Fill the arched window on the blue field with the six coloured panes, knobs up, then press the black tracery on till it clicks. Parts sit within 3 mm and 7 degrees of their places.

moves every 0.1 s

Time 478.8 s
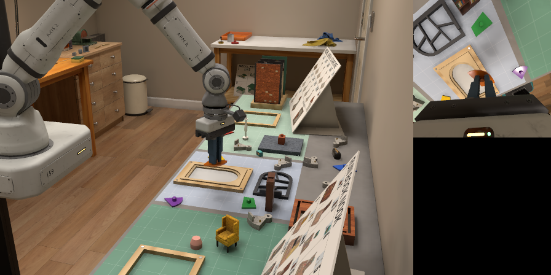C521 R508622526500600500434500425010e442496523

R526523532500495500500
R517530522500495499500
R509527511
R503517503
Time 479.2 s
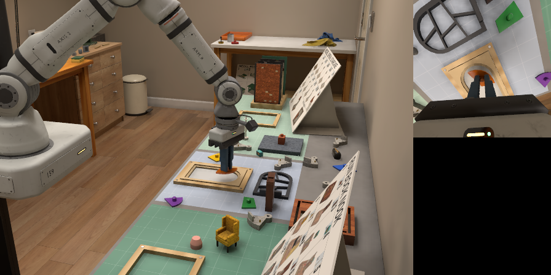C521 R515632535500600500438500421010e451506529

R500509500
hold
R499501500
hold
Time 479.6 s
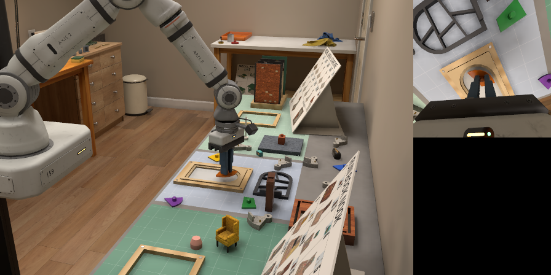C521 R515634534500600500438500421010e452507529

hold
hold
R500502500500499500500
R500504500
R500505500
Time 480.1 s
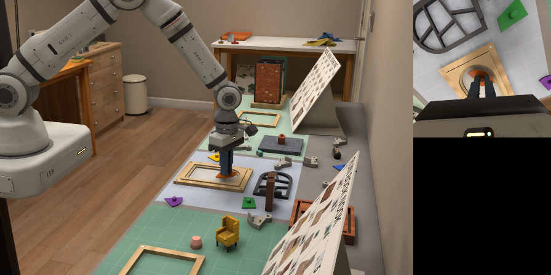C521 R515635534500600500439500421010e453508529

R500504500
R500504500
R500504500
hold
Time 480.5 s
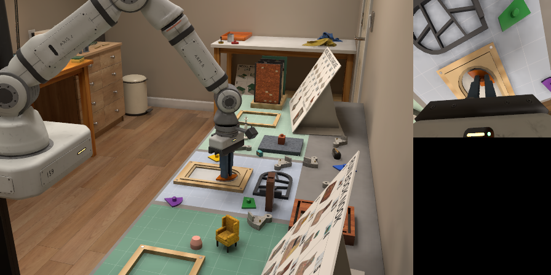C521 R515637534500600500439500421010e454509529

R500501499
R500502499
R500503500
R500503500
